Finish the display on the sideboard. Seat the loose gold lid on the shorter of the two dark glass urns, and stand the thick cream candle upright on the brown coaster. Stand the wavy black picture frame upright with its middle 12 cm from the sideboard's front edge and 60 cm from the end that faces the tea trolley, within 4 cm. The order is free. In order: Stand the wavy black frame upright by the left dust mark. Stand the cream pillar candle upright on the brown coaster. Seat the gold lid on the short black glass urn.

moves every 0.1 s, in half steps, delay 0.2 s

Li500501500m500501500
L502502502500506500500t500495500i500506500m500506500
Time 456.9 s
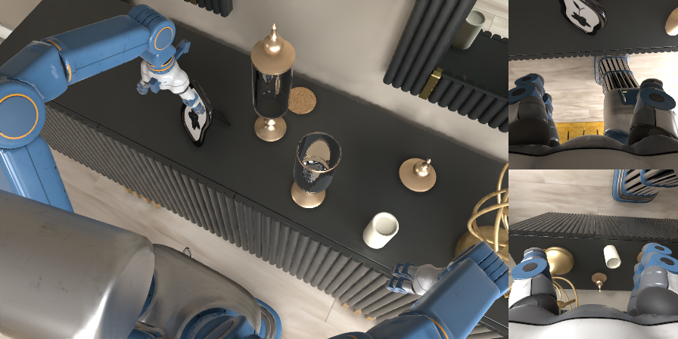C566 R581722285500600500412500547115t500428616i515570617m485570617e522634247 L448717396500600500588500453115t500572616i515429617m485429617e405637337

L505506509498516502500t500488500i500512500m500512500
L509510516495528503500t500488500i500512500m500512500
L512516522493540503500t500489499i500511499m500511499
L516520527491548503500t500490499i500511499m500511499
L517520529491554505500t500489500i500511500m500511500
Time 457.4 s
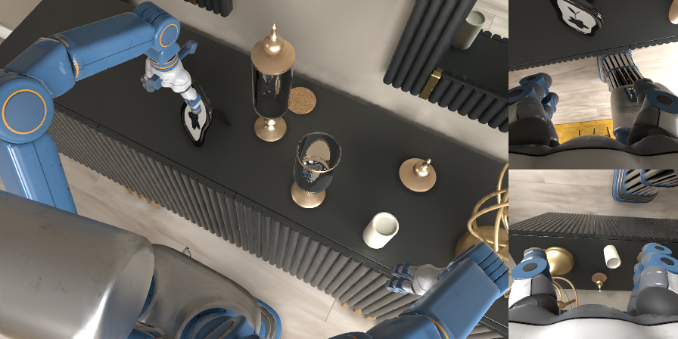C566 R581722286500600500412500547115t500428616i515570617m485570617e522634247 L450719400498600497577500436095t500560616i515442618m485442618e408640342

L517522529491556505500t500488500i500512500m500512500
L517522531491556503500t500488500i500512500m500512500
L517522531491556503500t500488500i500512500m500512500
L515524531491556503500t500488500i500512500m500512500
L515524529491556503500t500488500i500512500m500512500
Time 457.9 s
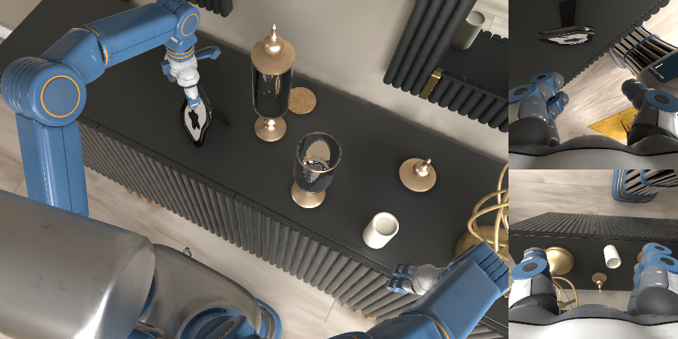C566 R581722286500600500412500547115t500428616i515570617m485570617e522634247 L455725409491599491533494406065t500545616i515457617m485457617e416649354

L515524529489556502500t500493500i500506500m500506500
L516522527489556502500t500493498i500506499m500506499
L512522524491556503500t500497500i500502500m500502500
L512522524491556503500t500496499i500503499m500503499
L510522524489554502500t500489496i500509497m500509497
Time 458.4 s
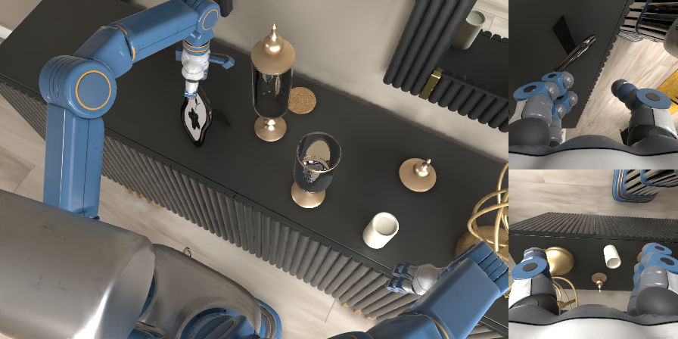C566 R581722286500600500412500547115t500428616i515570617m485570617e522634247 L459732417483598488479485403043t500533615i515468617m485468617e423660363

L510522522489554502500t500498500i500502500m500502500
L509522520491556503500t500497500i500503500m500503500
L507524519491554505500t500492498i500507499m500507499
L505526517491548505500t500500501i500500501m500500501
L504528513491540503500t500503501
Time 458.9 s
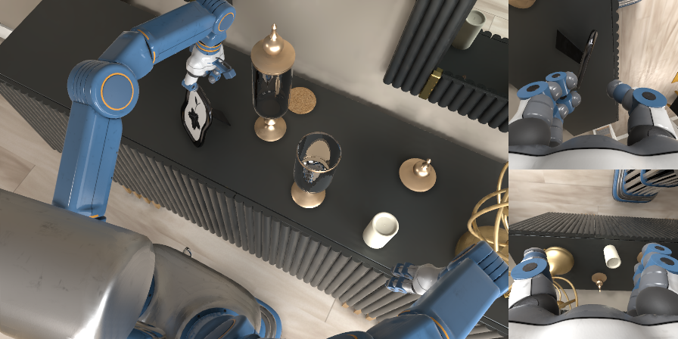C566 R581722286500600500412500547115t500428616i515570617m485570617e522634247 L461739423474596490434475429032t500527615i515472616m485472616e430670368

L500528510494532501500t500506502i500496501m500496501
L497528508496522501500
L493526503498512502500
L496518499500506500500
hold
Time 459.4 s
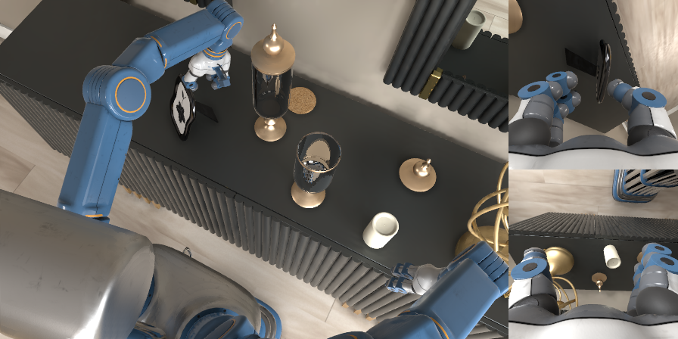C566 R581722286500600500412500547115t500428616i515570617m485570617e522634247 L461747426470595492418470451036t500530616i515471617m485471617e432676370

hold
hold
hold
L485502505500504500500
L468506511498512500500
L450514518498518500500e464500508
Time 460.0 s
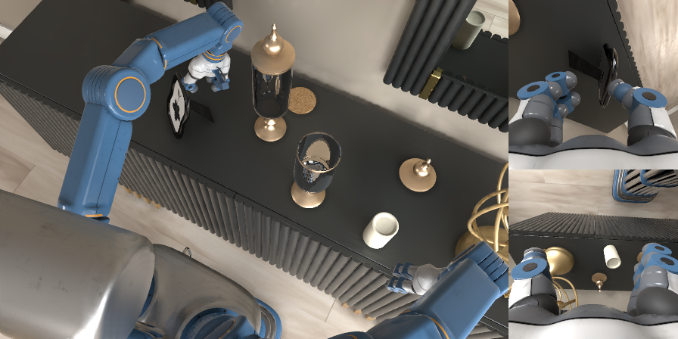C566 R581722286500600500412500547115t500428616i515570617m485570617e522634247 L461747426470595493417470452037t500530616i515471617m485471617e431676371

L439522522498522500500
L446536517498520500500
L460546509500514500500t500498500i500502500m500502500
L475546504t500495500i500504500m500504500
L486538500
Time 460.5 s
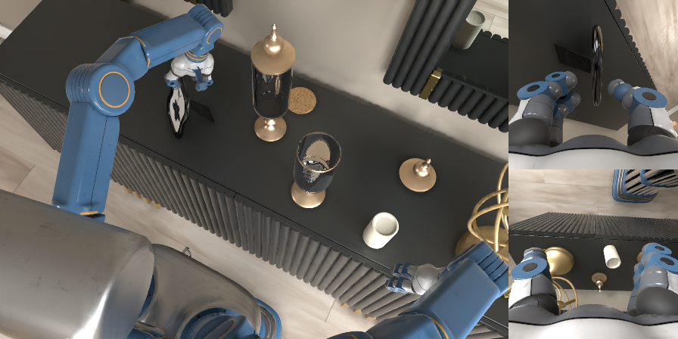C566 R580722286500600500412500547115t500428616i515570617m485570617e522634247 L447754430469595496411470467037t500530616i515471617m485471617e422677373

L490530498t500495500i500504500m500504500
L492520499t500495500i500504500m500504500
L496510499t500495500i500504500m500504500
Lt500495500i500505500m500505500
Lt500495500i500505500m500505500
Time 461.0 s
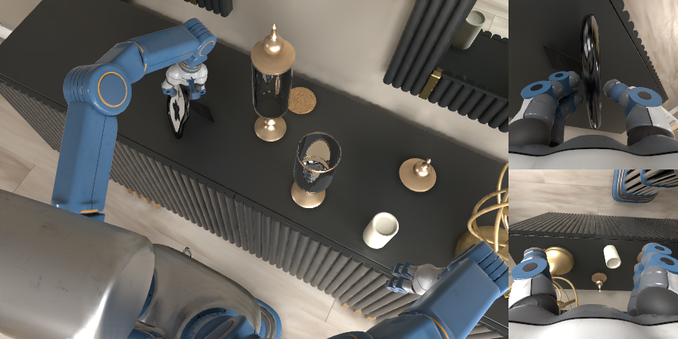C566 R581722286500600500412500547115t500428616i515570617m485570617e522634247 L444763430469595497410470468026t500524616i515475617m485475617e421679374

Lt500495500i500505500m500505500
Lt500495500i500505500m500505500
Lt500501500i500505500m500505500
Lt500501500i500505500m500505500
Li500505500m500505500
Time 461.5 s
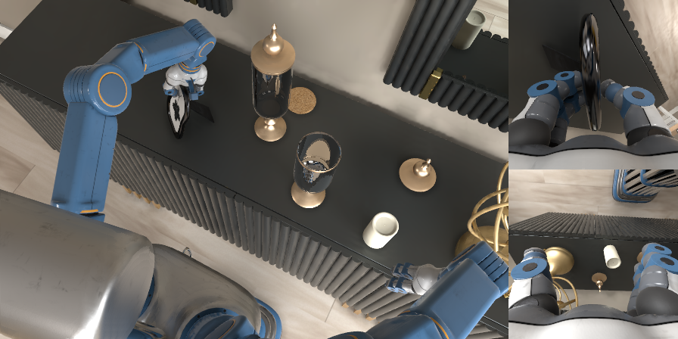C566 R581722286500600500412500547115t500428616i515570617m485570617e522634247 L444763430469595497410470468014t500518616i515481617m485481617e421679374

Li500507503m500507503
Li500507502m500507502
L498500498t500498499i500505500
Lt500490495i500510491m500510491
L498498500t500482488i500515486m500515486
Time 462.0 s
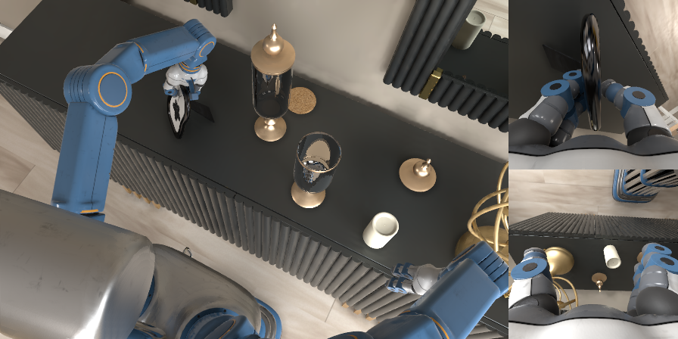C566 R581722286500600500412500547115t500428616i515570617m485570617e522634247 L444763430469595497410470468011t500521616i515487621m485487621e421679374

L498486500t500476483i500519482m500519482
L496472501500498500500t500478484i500519484
L485460503500492500500t500480486
L472452507500486500500
L457460513500478500500t500482487
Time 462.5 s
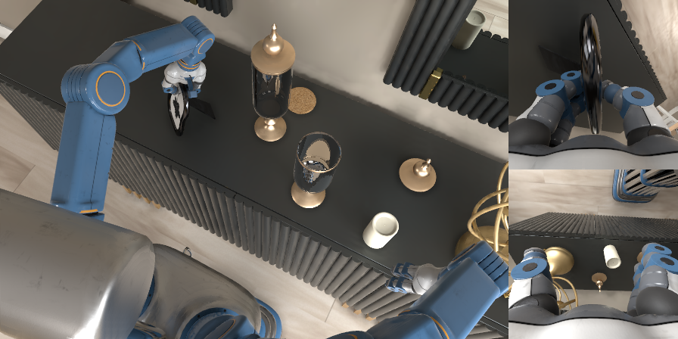C566 R581722286500600500412500547115t500428616i515570617m485570617e522634247 L442758431469595496411470466007t500517614i515487618m485487618e420677373

L444472517500470500500
L436482519500468502500
L431486520500468502500
L430492518498468502500
L430494518498468502500
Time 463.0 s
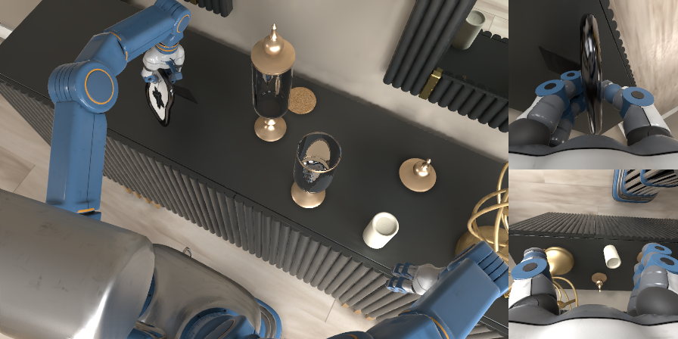C566 R581722286500600500412500547115t500428616i515570617m485570617e522634247 L427751436471595488423470443007t500517614i515487618m485487618e414678374

L436498515500472502500
L447504511500476500500
L458508509500482500500
L466512506500486502500
L475518506500488502500
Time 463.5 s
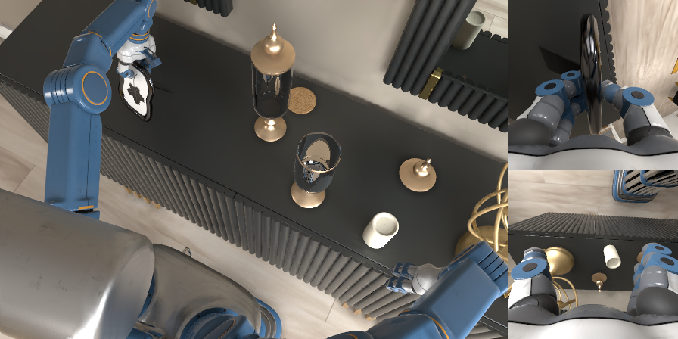C566 R581722286500600500412500547115t500428616i515570617m485570617e522634247 L411752440475595480440469426007t500517614i515486618m485487618e409685377

L483520503500492500500
L492518501500496500500
L496514499
Lt500482488i500521484m500521483
L500500500
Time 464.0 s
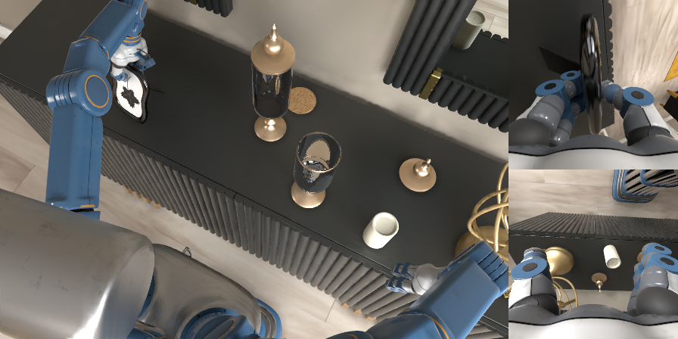C566 R581722286500600500412500547115t500428616i515570617m485570617e522634247 L407758441476595478445468423007t500517614i515486618m485487618e408690378

hold
hold
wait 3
L500496498
hold
Lt500483489
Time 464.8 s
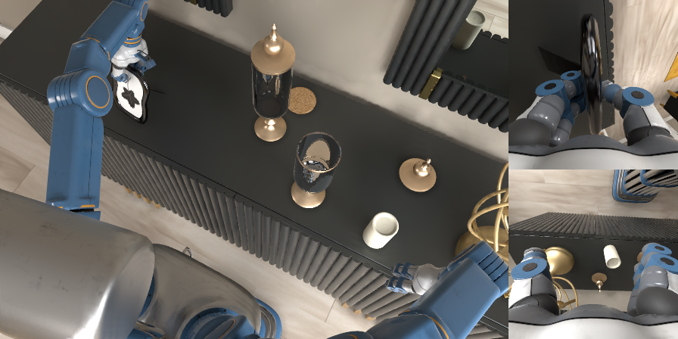C566 R581722286500600500412500547115t500428616i515570617m485570617e522634247 L407758441476595478445468423007t500517614i515487618m485487618e408690378

hold
hold
L497502495496500501500
L495506493493500503500
L497514495494500501500
L500518498
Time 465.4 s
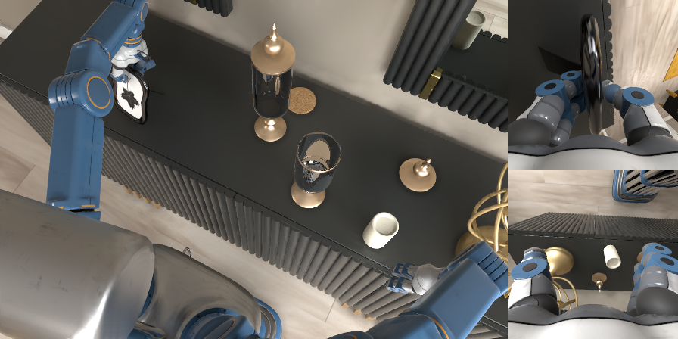C566 R581722286500600500412500547115t500428616i515570617m485570617e522634247 L406759440475594476446466423007t500517614i515487618m485487618e408692378

L500516498
L500512500
L498510500
L498508498
hold
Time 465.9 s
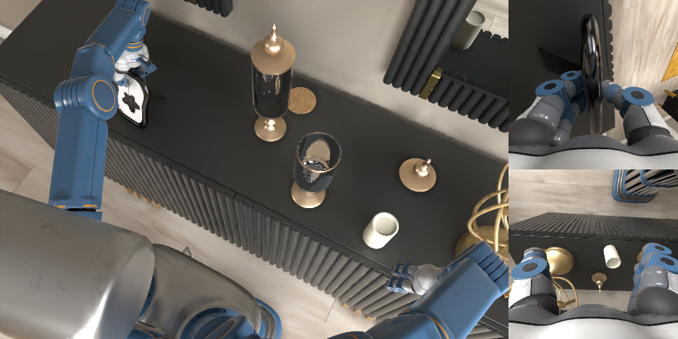C566 R581722286500600500412500547115t500428616i515570617m485570617e522634247 L406763440475593475445465424007t500517614i515487618m485487618e409696379

hold
hold
hold
L500500500t500491496i500512493m500512493
Lt500501500i500501500m500501500
Li500499500m500499500
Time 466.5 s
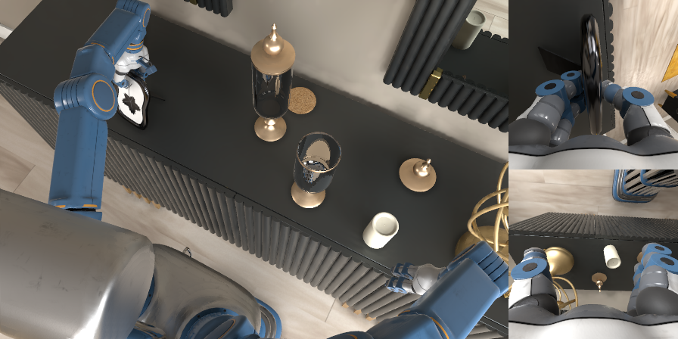C566 R581722286500600500412500547115t500428616i515570617m485570617e522634247 L406764440475594475445465424008t500517614i515487618m485487618e409696379

Lt500502499i500498499m500499499
Li500498499m500498499
Lt500502500i500498499m500498499
Lt500506501i500492499m500492499
Lt500508501i500494499m500493499
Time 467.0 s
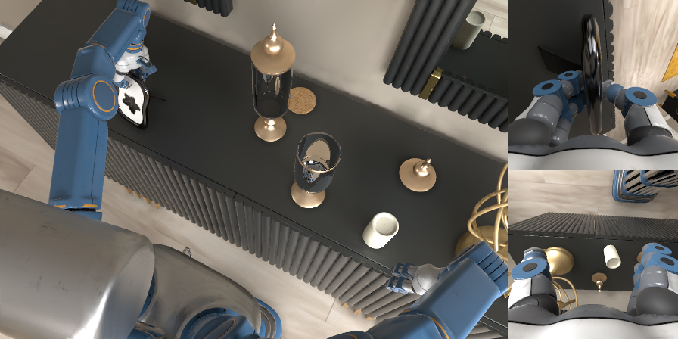C566 R581722286500600500412500547115t500428616i515570617m485570617e522634247 L406764440475593475445465424013t500520614i515484618m485484618e409696379

Lt500505501i500495500m500495500
L500498500t500501501
hold
Lt500498500
hold
Lt500499500
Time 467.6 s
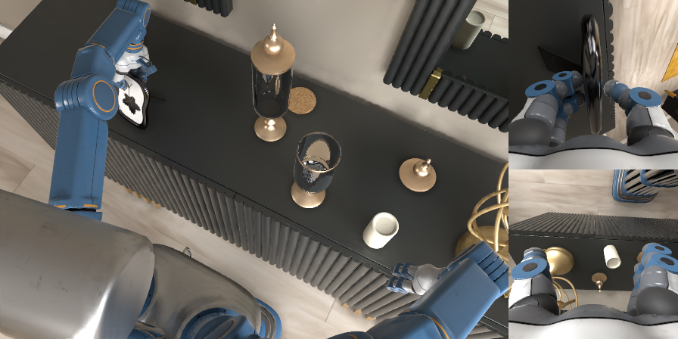C566 R581722286500600500412500547115t500428616i515570617m485570617e522634247 L406764440475593475445465424023t500524616i515478617m485478618e409696379

hold
L502492500t500506500i500494500m500494500
L506476503t500511500i500488500m500489500
L509456506t500516500i500483500m500484500
L511438508t500519500i500481500m500481500
L518436503506494499500t500520500i500480500m500479500
L532450491515486495500t500520500i500479500m500479500
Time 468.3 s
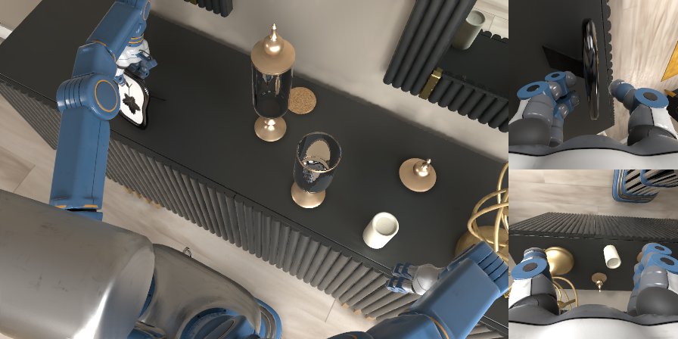C566 R581722286500600500412500547115t500428616i515570617m485570617e522634247 L408755442475594475445465424049t500537616i515465618m485465618e411695379

L540460481520482491500t500520500i500479500m500478500e467404470
L549466474526476488500t500519500i500482500m500479499
L560472468531468483500t500518499i500481499m500481499
L568478461534464478500i500487499
L568484459535464474500
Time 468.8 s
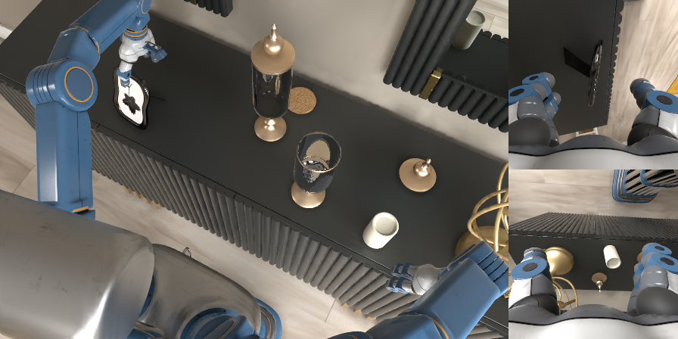C566 R581722286500600500412500547115t500428616i515570617m485570617e522634247 L420744437488599492461488409105t500565617i515438618m485436618e404669370

L570488460533466471500
L572492460532468469500t500501500
L572496462531470465500
L571500464529472462500
L573504464525474460500
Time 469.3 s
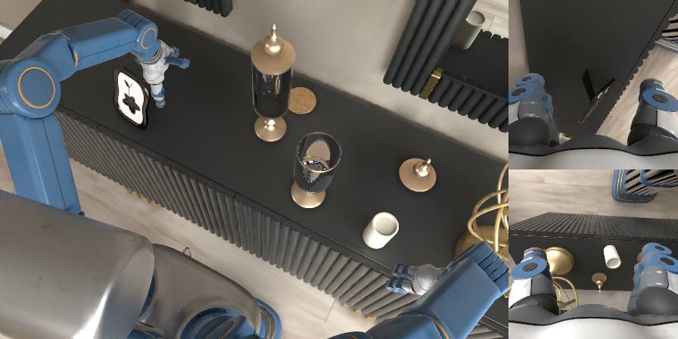C566 R581722286500600500412500547115t500428616i515570617m485570617e522634247 L440741425513596525495525403115t500572615i515430617m485429617e400650354

L575508465524478456500
L573508468521482451500
L568506469519486449500
L561504474515490448500
L554500481514492446500e506520525
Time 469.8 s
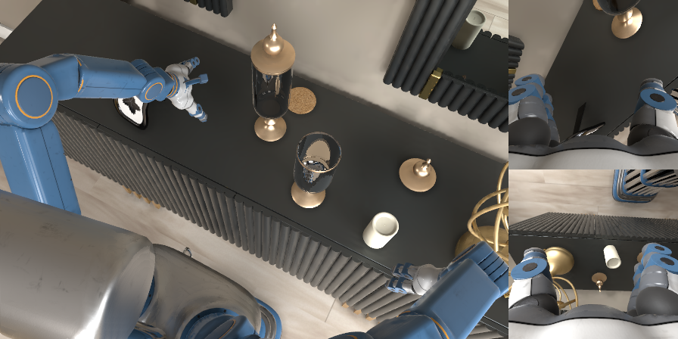C566 R581722286500600500412500547115t500428616i515570617m485570617e522634247 L460743416544575549529540413115t500572616i515430617m485429617e406644348

L547498486512496443500e498530536
L543496487510500443500
L540492491506504442500
L536490494504508444500
L533490498501508447500
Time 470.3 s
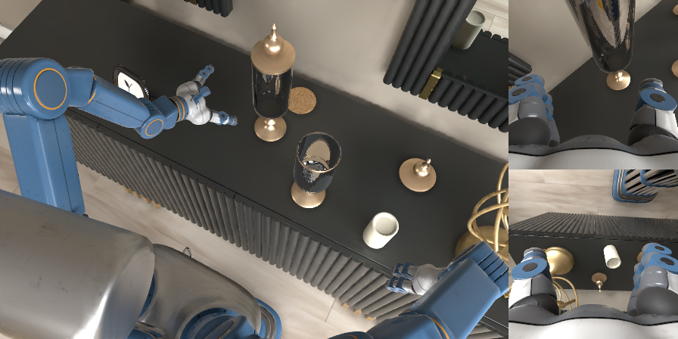C566 R581722286500600500412500547115t500428616i515570617m485570617e522634247 L473742411573539556550526417115t500572616i515430617m485429617e405653358

L535492500500510451500
L534492504499510459500
L533494506498508467500
L529496507498506477500
L525498508500504488500
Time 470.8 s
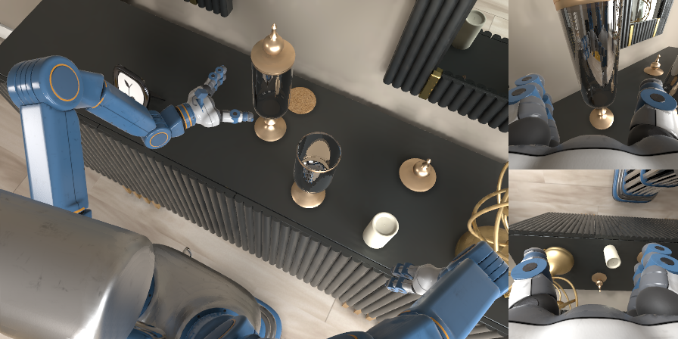C566 R581722286500600500412500547115t500428616i515570617m485570617e522634247 L483740412587505549549503413115t500572616i515430617m485429617e403669369

L517500507501502494500
hold
hold
hold
L500498500
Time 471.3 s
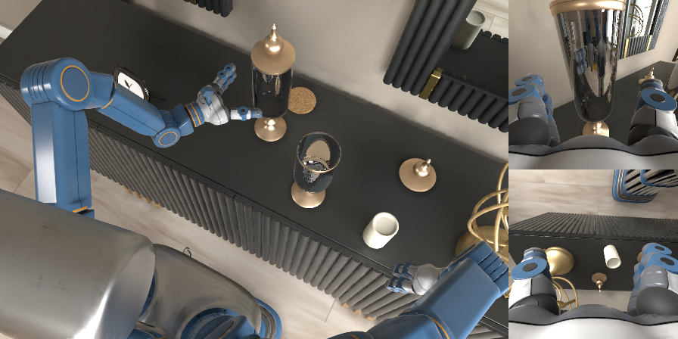C566 R581722286500600500412500547115t500428616i515570617m485570617e522634247 L487740413588500548548500412115t500572616i515430617m485429617e405672371

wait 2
R498500502 L502500500
R492508513505504497500t500505500i500494500m500494500 L511500506
R487520528511508494500t500511500i500488500m500488500 L522498514
R479536547518512491500t500511500 L535498522
R474550565523516486500t500510499i500490499m500490499 L546496526
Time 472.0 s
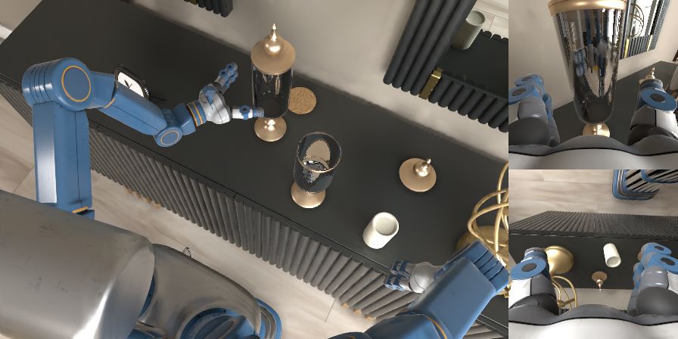C566 R579724289502600504413500549110t500432617i515565618m485565618e522633247 L489740415588500548548500412115t500572616i515430617m485429617e406673372

R477564573525516482500t500508500 L546498526
R483574574525516482500t500506501i500495501m500495501 L541498523
R494584568527510483500t500501500i500499500m500499500 L533500518e528508503
R504592560528502481500t500501500i500499500m500499500 L526498515t500498500i500503500m500503500
R506590544532492477500t500510500i500491500m500491500 L521500510t500492500i500508500m500509500
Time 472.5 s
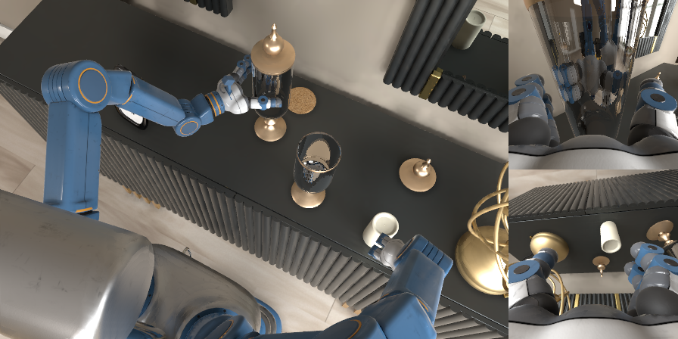C566 R574743308519595525421500561089t500444617i515555618m485555618e528636254 L501740421588500547547500412115t500572616i515430617m485429617e414677374

R501582531537482476500t500500499i500499499m500499499e548540573 L515500507t500488500i500512500m500512500
R498564512537474476500t500503500i500497500m500497500e554546552 L506498503t500489500i500511500m500511500
R496546501538468478500t500498499i500502500m500502500 Lt500490499i500510499m500510499
R494536497536470482500i500501500m500501500 Lt500496502i500503501m500503501
R494532499533472486500 Lt500485503i500511502m500511502
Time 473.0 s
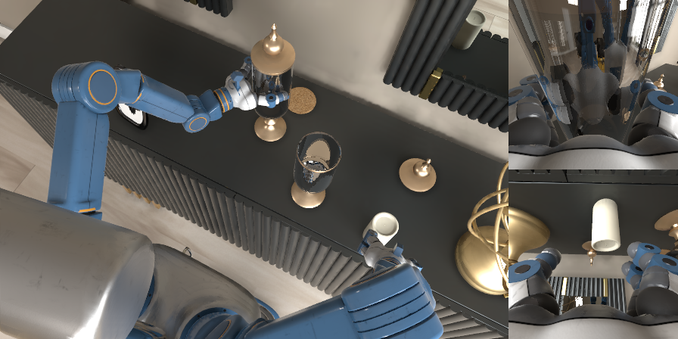C566 R575763315529576558411500545082t500447616i515552618m485552618e543648270 L504740423588500548548500412098t500561616i515441617m485440618e416678374

R497530506526476488500 Lt500474503i500520503m500520503
R500530512519482493500 Lt500474501i500522502m500521502
R502524514513490496500 Lt500473499i500524500m500524500
R502516514507496497500 Li500525500
R501508508 Lm500525500
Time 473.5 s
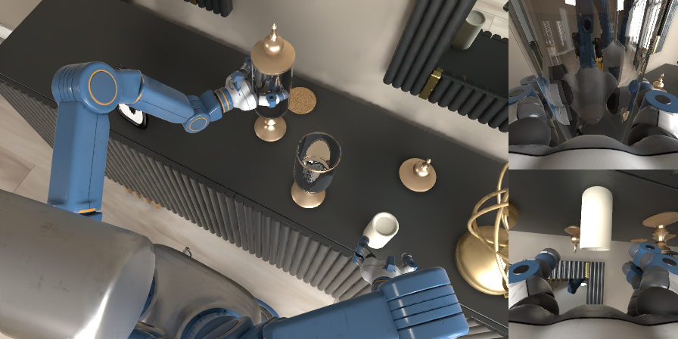C566 R574772318522558578404500527084t500446616i515552618m485552618e556663273 L504740423588500548548500412095t500558617i515440618m485440618e416678374

hold
hold
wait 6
R502506511 L496494501
R506516523 L491488503
R508526536 L485484505
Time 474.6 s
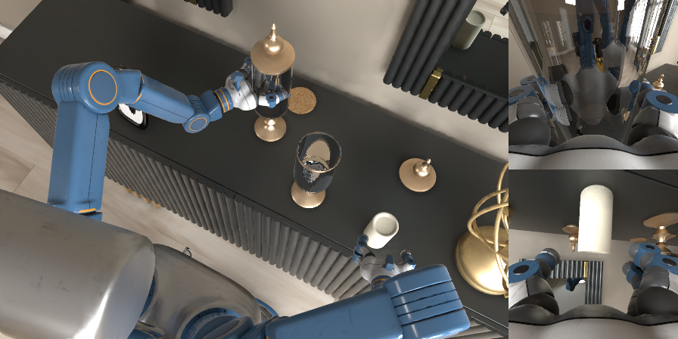C566 R575773319522557579404500527084t500446616i515552618m485552618e557665274 L504740423588500548548500412095t500558617i515440618m485440618e416677374

R510530544 L479482506
R511530543 L470484509
R508526538 L463486512t500474499i503525500m503524500
R505520529 L456490517
R506516523t500503500i500498500m500498500 L452494518
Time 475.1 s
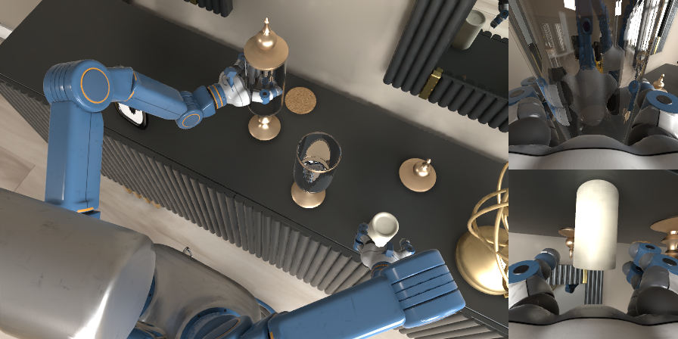C566 R578781330522557579404500526084t500446616i515552618m485552618e559673282 L498737426588500548548500412095t500558617i513440618m483441618e411675373

R505512517t500509500i500492500m500492500 L450494520
R502510513t500512500i500488500m500488500 L454494516
Rt500512500i500488500m500488500 L461498513
Rt500512500i500488500m500488500 L470502511
Rt500503500i500499500m500497500 L478504508
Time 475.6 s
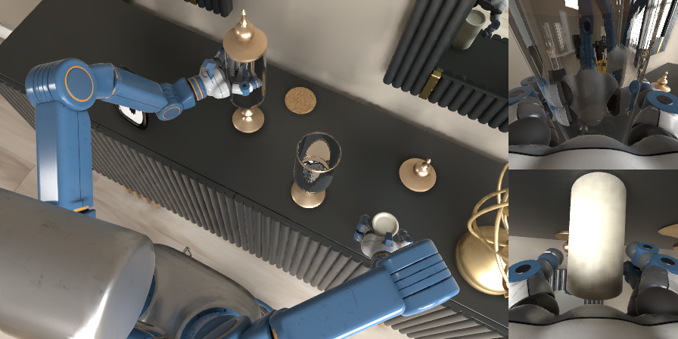C566 R579785336522557579404500527069t500454616i515546618m485545618e559677286 L485737431588500548548500412095t500558617i514440618m484441618e404675372

Rt500508499i500493499m500495499 L485506503
Rt500517495i500485497m500487497 L492506501
Rt500524492i500479495m500481495 L496504499
Rt500523492 L498500498
Rt500525491i500477494m500479494
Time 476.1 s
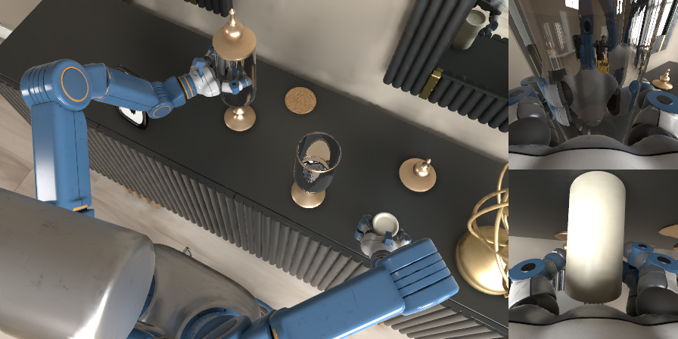C566 R579785336522557579404500527060t500459616i515543618m485541617e559677286 L481739433588500548548500412095t500558617i514441618m484441618e403677373

Ri500477493
hold
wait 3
R498496498
hold
hold
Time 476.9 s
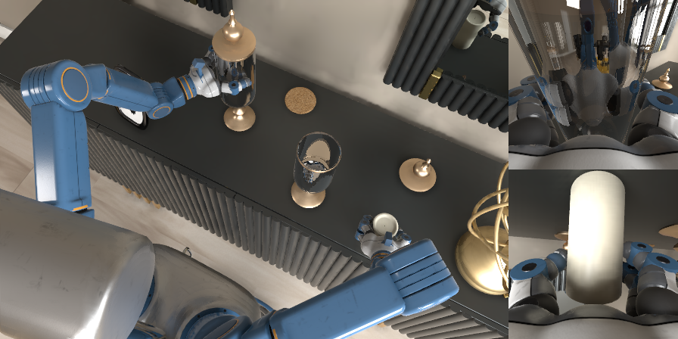C566 R579785336522557579404500527057t500461615i516542617m485540617e559677285 L481739433588500548548500412095t500559617i515441618m484441618e403677373

hold
R499484504
R500468510
R499458526
R498452544
R500450567
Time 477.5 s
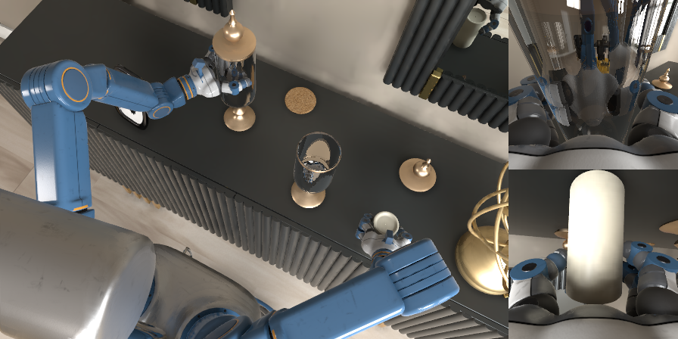C566 R579781337522557579404500527057t500461615i516542617m486540617e557672285 L481739433588500548548500412095t500559617i515441618m485441618e403677373

R500450583500498500500
R498456593
R499460597
R497462599i498478494m498480494
R495462599
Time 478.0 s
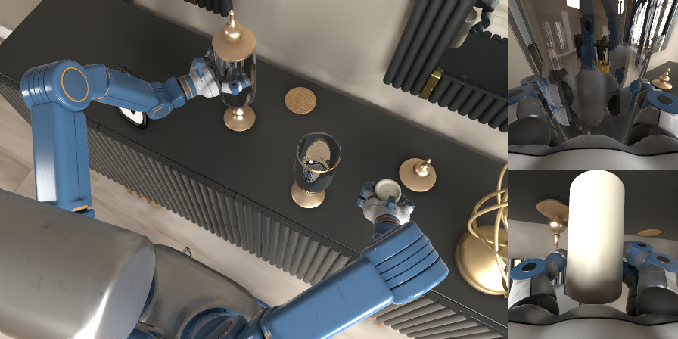C566 R579769359521557579403500526057t500461615i516541617m486540617e550666292 L481739433588500548548500412095t500559617i515441618m485441618e403677373

R489464598
R483464598
R479466598502502500500
R475464595
R469466594
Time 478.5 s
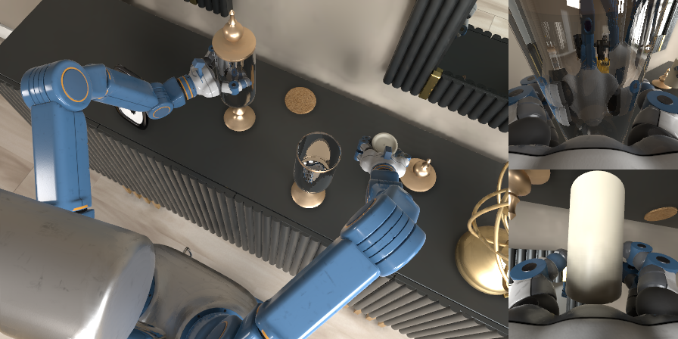C566 R577759388521557579403500526057t500461615i516542617m485539617e543667303 L481739433588500548548500412095t500559617i515441618m485441618e403677373

R463466593500502500500
R459468592
R456470590500504498500
R450478589
R444488588500504500500
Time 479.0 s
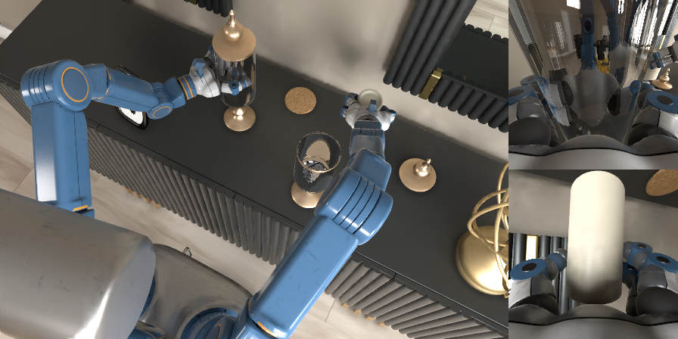C566 R567751415522557579404499527057t500461615i515542617m485539617e531672317 L481739433588500548548499412095t500559617i515441618m485441618e403677373

R439506581500506500500
R434522574500506498500
R428540560500508498500
R429554546502508498500
R435562535502508498500
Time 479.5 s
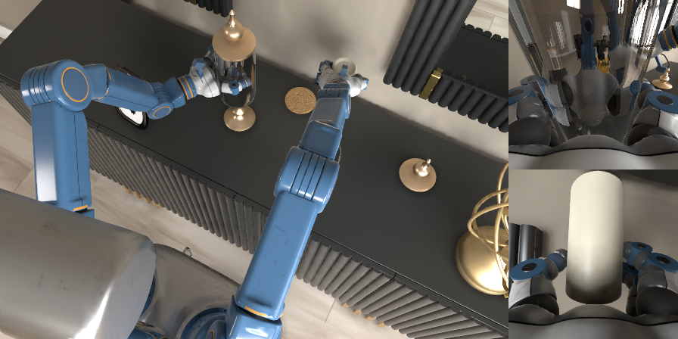C566 R551753438526558577405500532057t500461615i515542617m485539617e512686333 L481739433588500548548499412095t500559617i515441618m485441618e403677373

R443564526500508500500
R454558520
R467548514502504498500
R478538508
R485530503
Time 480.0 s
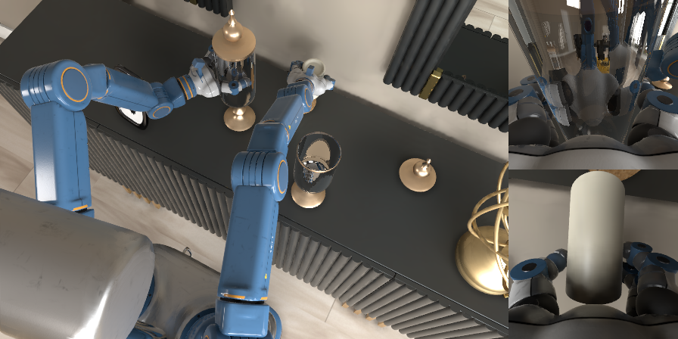C566 R535770447531557576407500538057t500461615i515542617m485539617e496706339 L481739433588500548548499412095t500559617i515441618m485441618e403677373

R492522501500500500500
R496516499
R498508500
hold
hold
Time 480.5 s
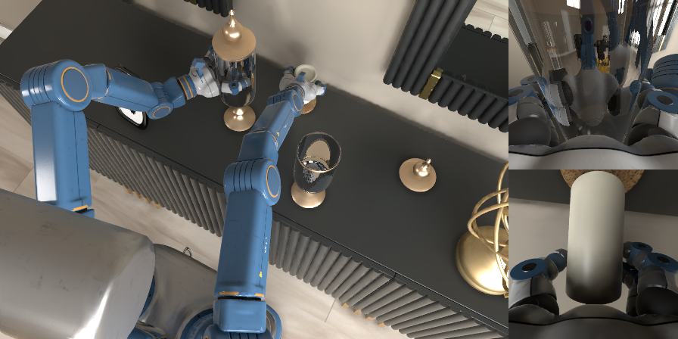C566 R532778448532557576408500539057t500461615i515542617m485539617e495714339 L481739433588500548548499412095t500559617i515441618m485441618e403677373

hold
hold
R498508498
R497518495
R499520496
R498512500
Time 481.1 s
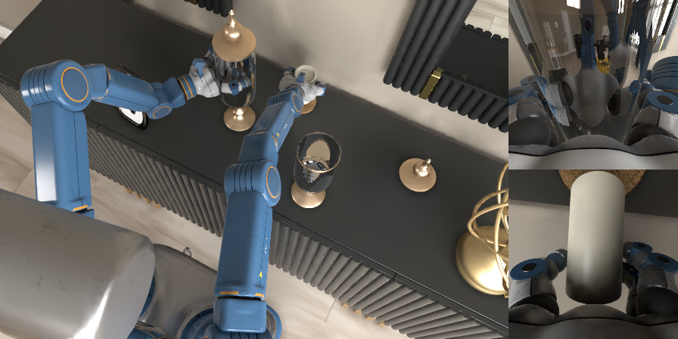C566 R531779448532557576408500539057t500461615i515542617m485539617e495716339 L481739433588500548548499412095t500559617i515441618m485441618e403677373

R498512500
R498508500
R500502498
hold
hold
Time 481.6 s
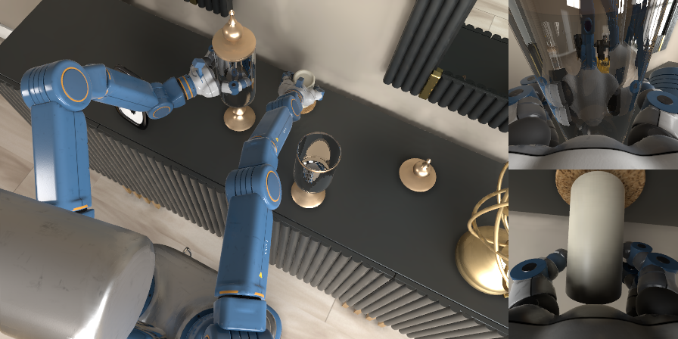C566 R531783448532557576408500539057t500461615i515542617m485539617e495720339 L481739433588500547547499412095t500559617i515441618m485441618e403677373

hold
R500500500t500513497i499488498m500490498
Rt500501500i500499500m500499500
Rt500499500i500501500m500501500
Rt500499500i500501500m500501500
Rt500499500i500501500m500501500
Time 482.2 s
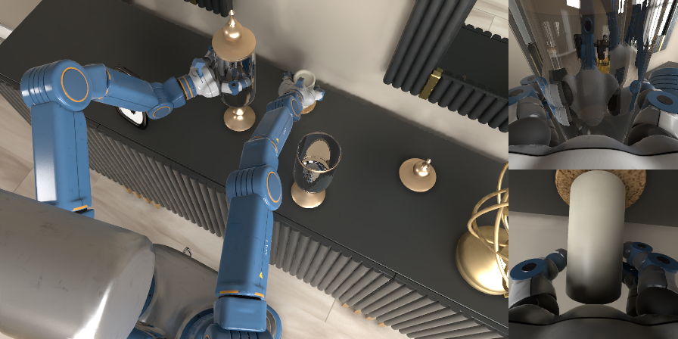C566 R531783448532557576408500539060t500459616i515543617m485541617e496720339 L481739433588500548548499412095t500559617i515441618m485441618e403677373

R500500498t500498500i500502500m500502500
Rt500493500i500505500m500505500
Rt500493500i500506500m500506500
hold
Rt500498500i499500500m500502500
Ri500498500
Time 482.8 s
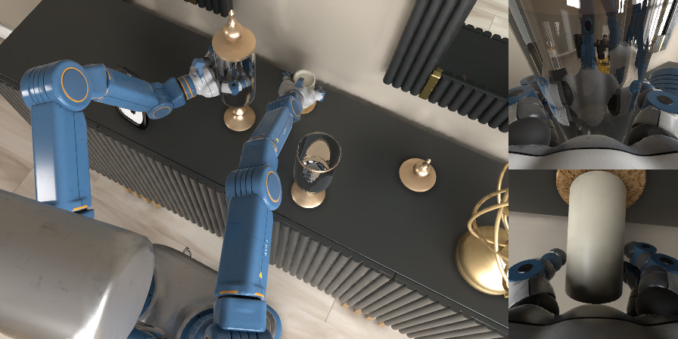C566 R531783448532557576408500539072t500452616i516548617m485546617e496720339 L481739433588500548548499412095t500559617i515441618m485441618e403677373

Rm500499500
Ri500498500 Lt500474499i502524500m502524500
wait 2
R496488489t500497500i500503500m500503500
R490476476
R480462462
R481452448498504502500
